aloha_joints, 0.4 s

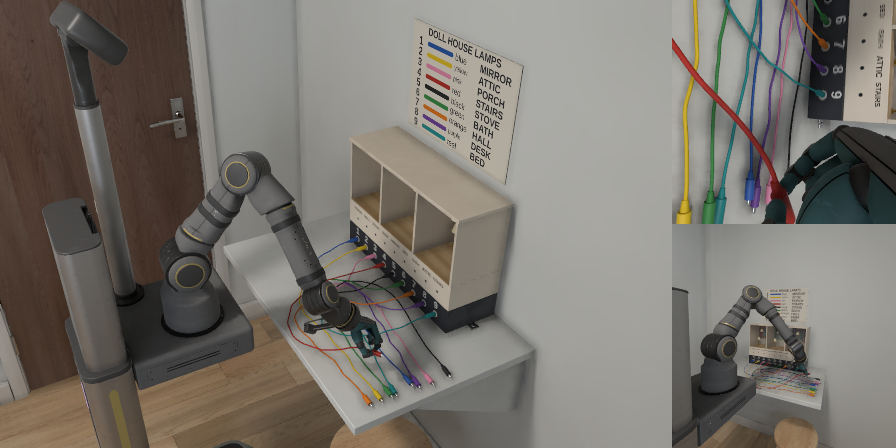R joints 6 30 -46 124 -77 -40 6, 394 -292 93, 16 -55 -82, 87 47 -15, 2, tips 15 29 90, 15 48 91, 5 38 53. Torso joints 558. Base. Camera -234 -1272 1189, 40 74 -54, 88 -47 0
[0.098, 0.528, -0.809, 2.169, -1.338, -0.691, 0.101, 0.02, 0.015, 0.029, 0.090, 0.015, 0.048, 0.091, 0.005, 0.038, 0.053, 0.558, 0.000, 0.000, 0.000]

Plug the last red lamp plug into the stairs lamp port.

[0.020, 0.538, -0.802, 2.016, -1.695, -0.755, 0.260, 0.00, 0.016, 0.035, 0.087, 0.017, 0.042, 0.088, 0.005, 0.037, 0.053, 0.558, 0.000, 0.000, 0.000]
